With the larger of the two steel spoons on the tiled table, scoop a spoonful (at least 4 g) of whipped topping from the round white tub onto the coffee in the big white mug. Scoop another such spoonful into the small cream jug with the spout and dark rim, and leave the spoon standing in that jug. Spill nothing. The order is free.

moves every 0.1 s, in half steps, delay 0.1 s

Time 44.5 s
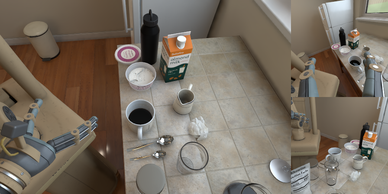C557 R457581292527529592594511469106t500437622i510562623m490562623e411552282

R500500496
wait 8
R500504500498496498500
R501524510483482489500t500506500i500494500m500494500
R501546518468464480500t500512500i500489500m500489500
R501556518464456477500t500511500i500489500m500489500
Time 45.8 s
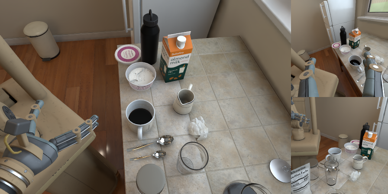C557 R457585294520536591597503477104t500440623i510559624m490559624e413552282

R503558514462454475500t500509499i500490499m500490499
R505556512462454475500t500507499i500490498m500490498
R507556508464452475500t500506500i500489495m500489495
R508556503466452475500t500506499i500487489m500487489
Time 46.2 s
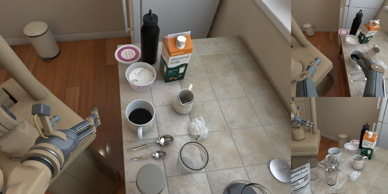C557 R457598298498559581597483515077t500452622i510544622m490544622e418553284

R512556501466452475500t500506497i500487488m500487488
R516554499468450474500t500507493i500489491m500489491
R520552496468450474500t500508490i500490495m500490495
R524550496468450474500t500511489i500491498m500491498
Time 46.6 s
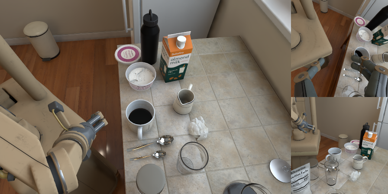C557 R460611298484578560580475555053t500461618i510528610m490528610e423555287

R526548496470448474500t500510492i500494499m500494499
R530544496472448474500t500507496i500495500m500495500
R534542497472448476500t500505499
R538540499472446476500t500505500
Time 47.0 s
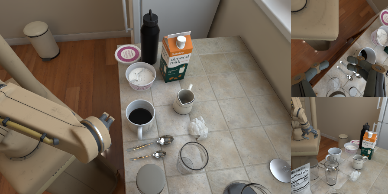C557 R467622297481593533547479586034t500472608i510520609m490520609e427556291

R540538501472446476500t500506500i500501500m500501500
R543534507472446476500t500507499i500499499m500499499
R545532511474444476500t500502500i500499500m500499500
R547530516476444476500t500501500i500498500m500498500
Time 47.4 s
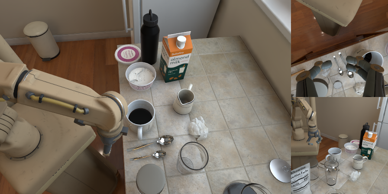C557 R476630298490599506504494600026t500479608i510519609m490519609e431558297

R544526519478448480500t500504499i500495499m500495499
R525516512487468487500t500501500i500501500m500501500
R508506501496490494500
R500500496
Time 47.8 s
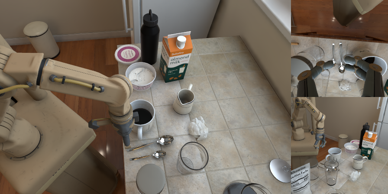C557 R484635301502600492474509596022t500481608i510517609m490517609e433559301

hold
hold
R500500498500500500500
R500504498
R500514498e500516500
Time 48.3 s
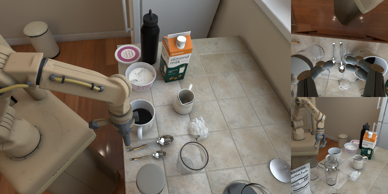C557 R484635301502600491474509596025t500480608i510519609m490519609e433559301

R498530498e500532500
R498542498e502542500
R500552498e504544502
R500548498e504544500
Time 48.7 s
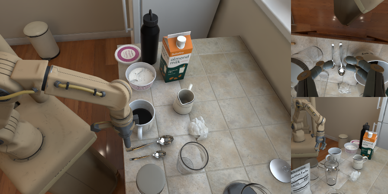C557 R484642301502600491474509596025t500480608i510519609m490519609e433567301

R500542496e502542500
R500538496e500540500
R500538498e500540500
R500538498e500540500
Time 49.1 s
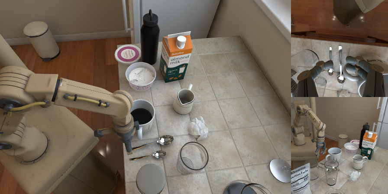C557 R484652301502600491474509596025t500480608i510519609m490519609e433576301

R500538498e500540500
R500532498e498538500
R500518498e496530500
hold
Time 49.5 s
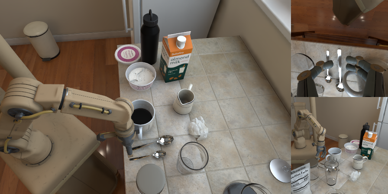C557 R484660301502600491474509596025t500480608i510519609m490519609e433584301

hold
hold
hold
R500504498502500500500
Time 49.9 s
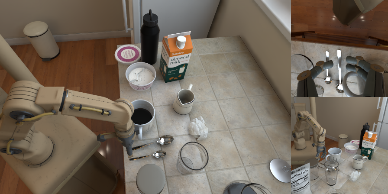C557 R484660301502600491474509596025t500480608i510519609m490519609e433584301

R510526495508502503500
R517546493514504505500
R516546495516502505500
R508534497514500503500
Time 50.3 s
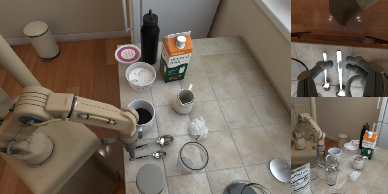C557 R487667301499600500476500597025t500480608i510519609m490519609e438588299

R502522498
R500514498
hold
hold
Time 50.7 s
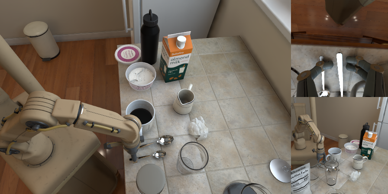C557 R487670301499600503475497597025t500480607i510519609m490519609e439590298

Rt500499502m500500501
R500504498t500502502i500498501m500498501
Rt500504501i500496500m500496500
Ri500495500m500495500
Ri500495500m500495500
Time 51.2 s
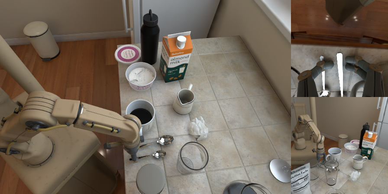C557 R487670300499600503475497597020t500482607i510516609m490516609e439590298

Rt500503501i500495500m500495500
Rt500503501i500495500m500495500
R498504500t500503501i500495500m500495500
Rt500503501i500495500m500495500
